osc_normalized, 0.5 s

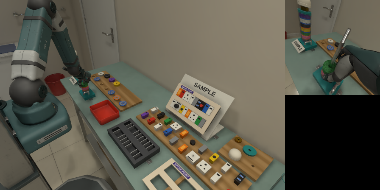R 426 357 93, -9 38 -92, 97 23 0, 35, tips 15 12 124, 15 81 125, 6 43 73. Base. Camera -14 -659 718, 58 58 -58, 70 -71 -1

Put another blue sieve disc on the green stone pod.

[0.059, -0.051, 0.092, -0.001, -0.001, -0.043, 0.20, -0.001, -0.017, 0.000, 0.000, 0.018, 0.000, 0.000, 0.001, 0.006, 0.000, 0.000, 0.000]
